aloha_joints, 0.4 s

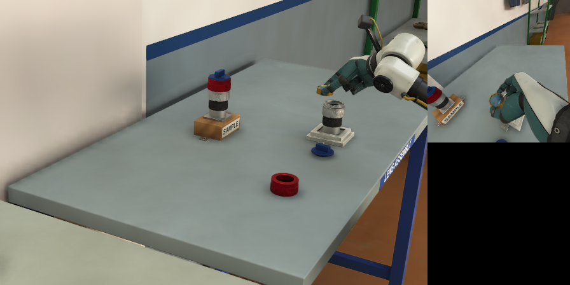R joints 10 19 107 -12 -66 97, 549 -386 134, 72 20 -67, 27 -96 0, 20, tips 16 23 124, 15 71 125, 6 45 63, -10 43 56, -22 42 51. Torso joints 386. Base. Camera 53 1069 575, 44 -82 -36, -87 -49 4
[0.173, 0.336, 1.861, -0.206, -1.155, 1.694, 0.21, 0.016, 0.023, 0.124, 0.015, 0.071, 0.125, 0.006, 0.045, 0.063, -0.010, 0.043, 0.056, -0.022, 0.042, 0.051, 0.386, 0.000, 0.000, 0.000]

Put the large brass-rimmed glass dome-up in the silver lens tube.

[0.117, 0.416, 1.835, -0.216, -1.128, 1.815, 0.05, 0.016, 0.037, 0.121, 0.017, 0.058, 0.122, 0.006, 0.045, 0.062, -0.010, 0.043, 0.055, -0.021, 0.041, 0.052, 0.386, 0.000, 0.000, 0.000]
